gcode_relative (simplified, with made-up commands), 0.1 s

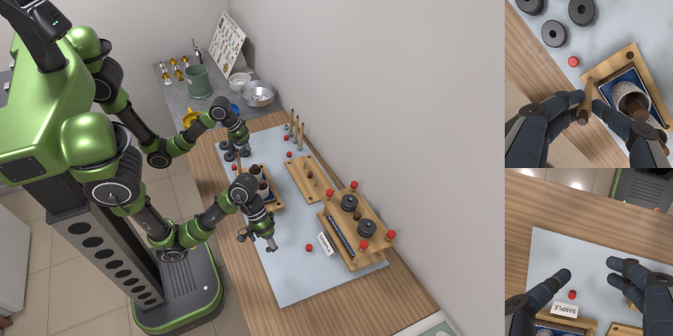R 399 -350 191, 0 0 -100, -32 95 0, 43, tips 0 -31 145, 12 30 147, -12 30 147. L 480 77 168, -4 5 -100, 73 -68 -6, 6, tips 0 10 145, 12 -13 147, -12 -12 147. Base. Camera 230 -763 1085, 22 61 -76, 92 -38 -4

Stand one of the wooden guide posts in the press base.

T2 G91 G1 X-0.6 Y0.4 Z0.3 A0.0 B0.0 C0.0 S0.0
